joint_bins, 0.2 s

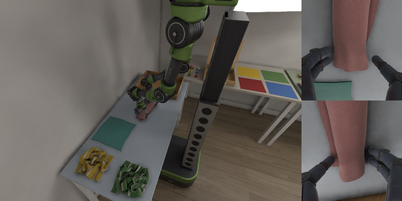R joints -19 2 66 19 -104 28, 342 -93 821, -1 1 -100, 98 -19 -1, 67, tips 0 -43 145, 12 42 147, -12 41 147. L joints -22 6 63 8 -109 11, 368 90 834, 0 0 -100, -98 18 0, 81, tips 0 50 146, 12 -49 146, -12 -48 146. Torso joints 840. Base. Camera -20 869 1760, 27 -70 -66, -93 -36 0

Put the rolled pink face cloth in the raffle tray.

128 129 126 128 128 128 136 128 128 128 128 128 128 128 128 128 128 131 119 128 134 127 165 128 128 128 128 128 128 128 128 128 128 128 128 128
